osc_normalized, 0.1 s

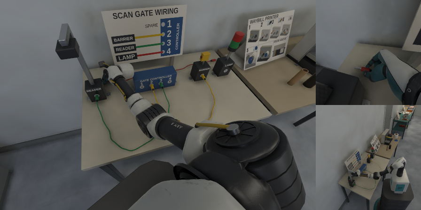R 721 -196 18, 26 58 -77, 91 -42 0, 3, tips 16 34 124, 16 59 126, 6 45 64, -10 41 57, -22 41 52. Base. Head -40 52. Camera 76 -52 612, 43 -40 -81, -64 -77 3

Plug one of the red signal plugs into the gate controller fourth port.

[-0.023, -0.013, 0.040, 0.000, 0.000, 0.000, 1.00, 0.000, -0.018, 0.006, -0.003, 0.019, 0.006, 0.000, 0.000, 0.000, 0.002, 0.008, -0.006, 0.000, 0.000, 0.000, 0.000, 0.000, 0.000, 0.000, 0.000]
